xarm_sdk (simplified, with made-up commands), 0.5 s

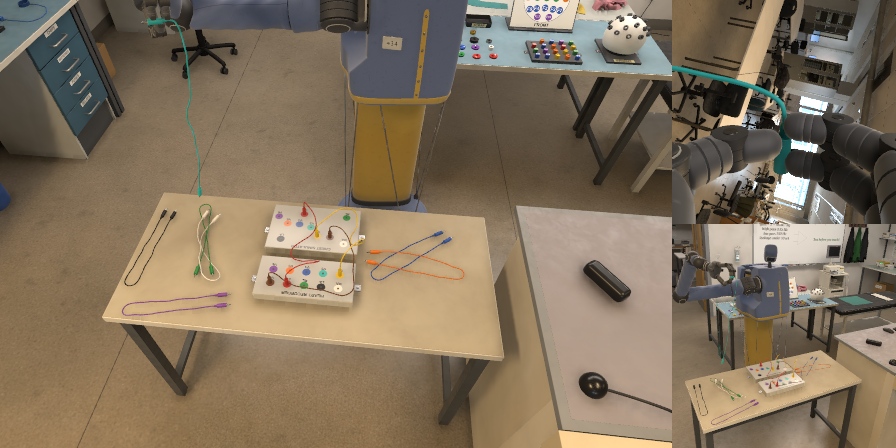R 629 -627 793, 85 49 -21, 11 22 97, 1, tips 0 -13 160, 15 9 161, -15 12 161. Base. Camera 1591 -227 1249, -64 -1 -77, -1 100 0
arm.set_servo_cartesian([629.1, -627.4, 793.3, 102.2, 7.6, 121.4])
arm.set_gripper_position(7)
arm.move_thumb(0.0, -13.2, 160.0)
arm.move_index(15.2, 9.1, 161.3)
arm.move_middle(-15.2, 11.9, 161.3)
base.move(0.0, 0.0, 0.0)

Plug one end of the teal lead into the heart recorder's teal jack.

arm.set_servo_cartesian([679.6, -485.6, 792.9, 103.1, 4.8, 123.9])
arm.set_gripper_position(3)
arm.move_thumb(0.0, 11.7, 140.9)
arm.move_index(15.2, -11.9, 147.3)
arm.move_middle(-15.2, -11.1, 147.3)
